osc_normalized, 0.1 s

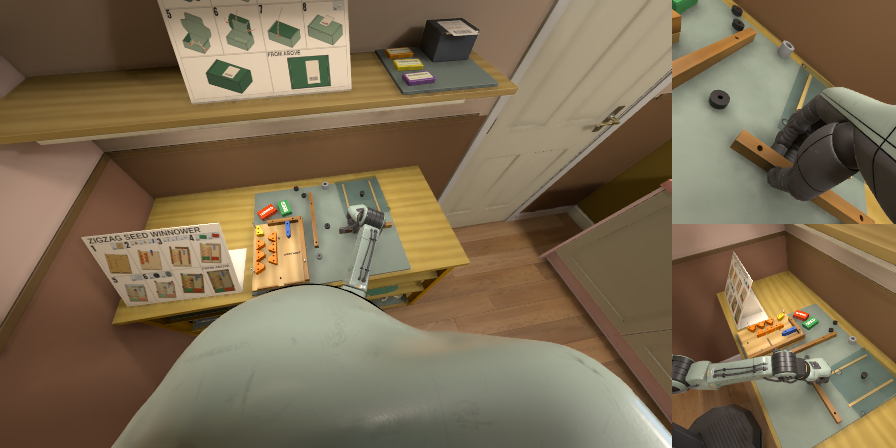R 572 -281 35, 0 0 -100, 98 -18 0, 12, tips 20 38 149, 30 69 150, 8 69 150, -13 48 73. Base. Head -20 57. Camera 96 -24 876, 52 -19 -84, -34 -94 0

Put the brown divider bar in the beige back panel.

[0.000, 0.000, 0.003, 0.000, 0.000, 0.000, 1.00, 0.000, 0.000, 0.000, 0.000, 0.000, 0.000, 0.000, 0.000, 0.000, 0.000, 0.004, -0.009, 0.000, 0.000, 0.000, 0.000, 0.000]
